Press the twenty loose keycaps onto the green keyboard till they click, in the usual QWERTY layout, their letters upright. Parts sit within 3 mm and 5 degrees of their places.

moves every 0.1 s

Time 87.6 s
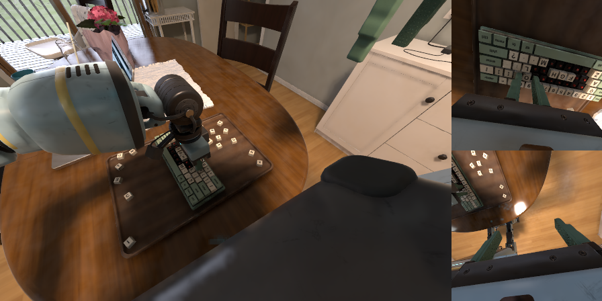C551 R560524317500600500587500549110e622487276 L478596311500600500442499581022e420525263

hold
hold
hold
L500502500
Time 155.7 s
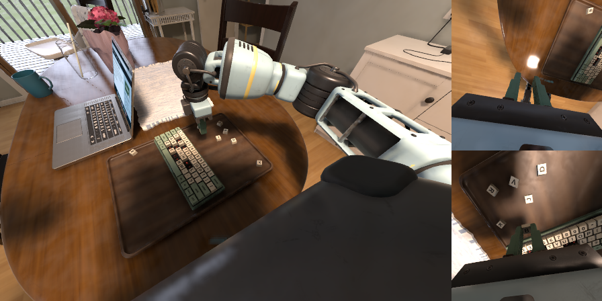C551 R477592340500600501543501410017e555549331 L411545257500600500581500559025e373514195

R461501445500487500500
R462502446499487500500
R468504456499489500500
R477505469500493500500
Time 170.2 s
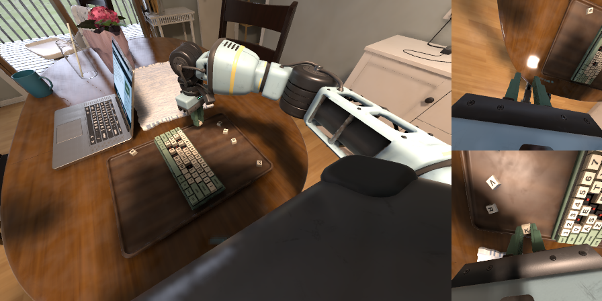C551 R473597358500600501445501416017e546547330 L411546257500600500581500559025e373514195

R497486447499461500500
R496495432500450500500
R496501425500446500500
R497503426499447500500
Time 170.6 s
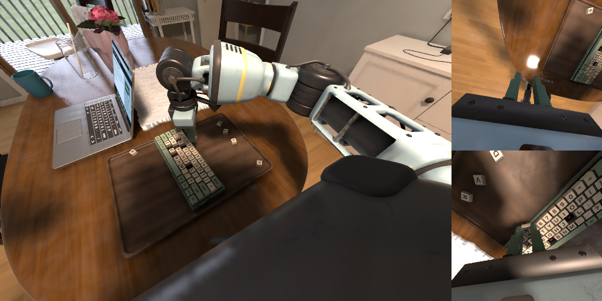C551 R472592330499600502514502401017e550548331 L411546257500600500581500559025e373514195

R497504438499456499500
R498505455499468499500
R498504476499482500500
hold
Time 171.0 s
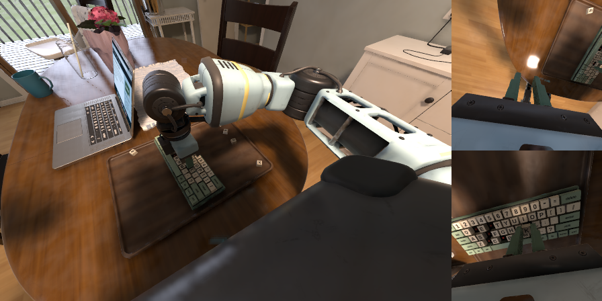C551 R472594310500600501559501419017e546549330 L411546257500600500581500559025e373514195

R500500500
hold
R500500500
R500503500
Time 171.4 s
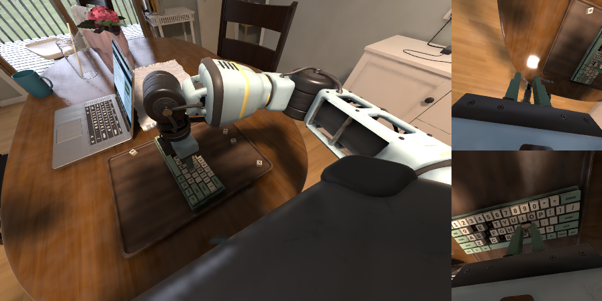C551 R472594310499600501559501420017e547549330 L411546257500600500581500559025e373514195

R500506500
R500507500
R500505500500500500510
R500503500500500500505
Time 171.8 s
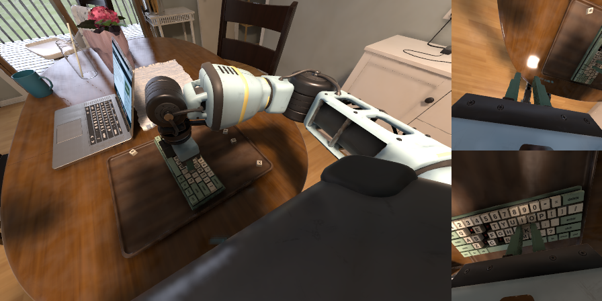C551 R472596310499600501559501420022e547551330 L411546257500600500581500559025e373514195

hold
hold
hold
R500498500
R500496500
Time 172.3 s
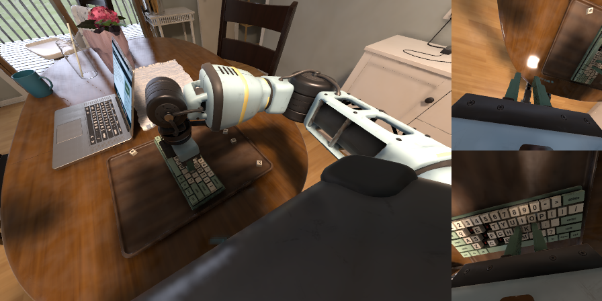C551 R472596310500600501559501420022e547551330 L411546257500600500581500559025e373514195

R500496500
hold
hold
hold
R500500500500500500485
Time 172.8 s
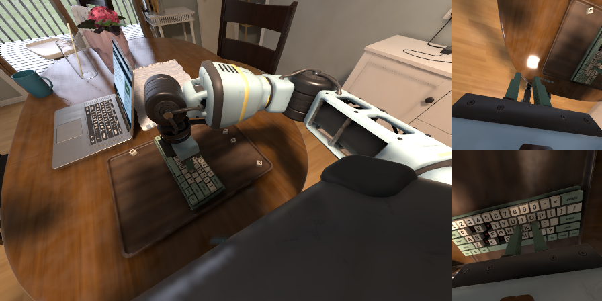C551 R472595310499600501559501420022e547550330 L411546257500600500581500559025e373514195

hold
hold
hold
R500502500
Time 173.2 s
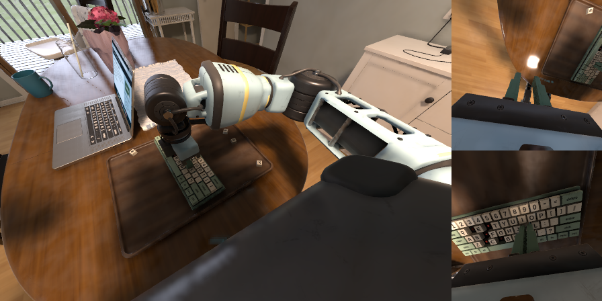C551 R472595310500600501559501420004e547550330 L411546257500600500581500559025e373514195

R500506500
R500509500
R501512500
R501513501
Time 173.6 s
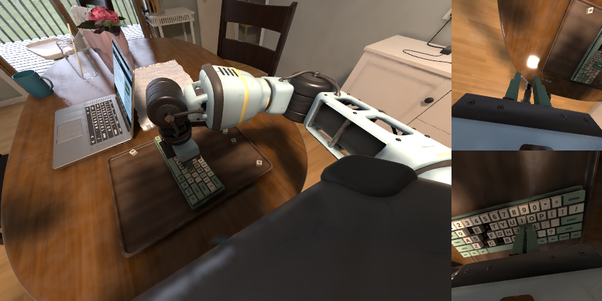C551 R472597310499600501559501420004e547551330 L411546257500600500581500559025e373514195

hold
hold
R501502501500500499522e501495501
R502492502e503491502
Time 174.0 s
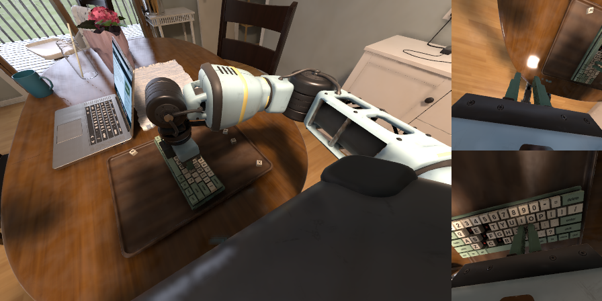C551 R472596310500600501559500420016e547550330 L411546257500600500581500559025e373514195

R511488511500502500500
R523490520500505501500
R538495533500508501500
R549499543500512500500
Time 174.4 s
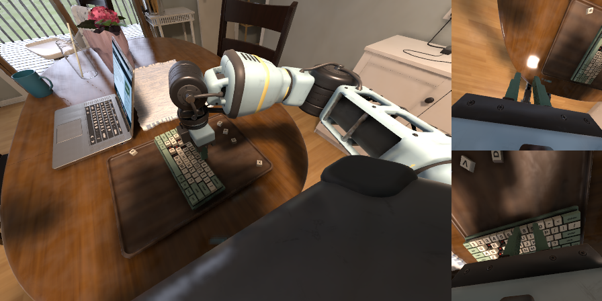C551 R484593321499600501552501415026e557548332 L411546257500600500581500559025e373514195

R554503547500514500500
R553506545500513500500
R543510537500511499500
R531512527500508499500
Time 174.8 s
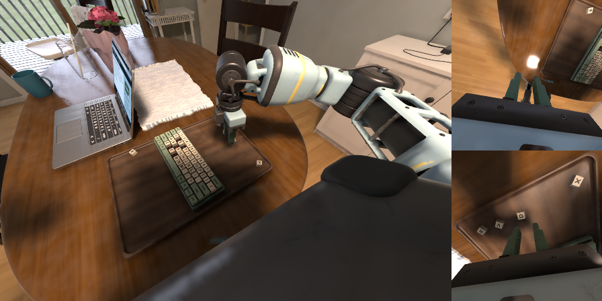C551 R503596338500600500536500407026e579549330 L411545257500600500581500559025e373514195

R516508514
R505503505
R500500500
hold
R500501500
